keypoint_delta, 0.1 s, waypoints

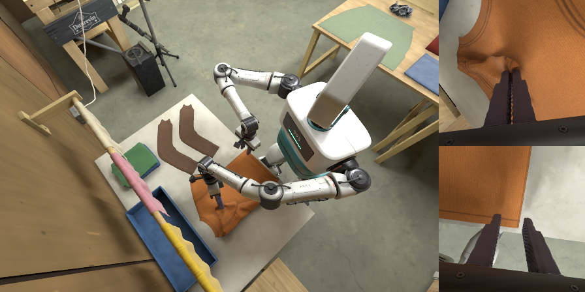R 99 1095 485, 0 100 0, -65 0 76, 33. L -33 1121 197, 23 81 -53, -14 57 81, 4. Base. Camera 1152, -3 91 42, 100 4 0

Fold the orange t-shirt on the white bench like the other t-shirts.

R530500460503500503497500497 L500499500501499496500504504 B500500500
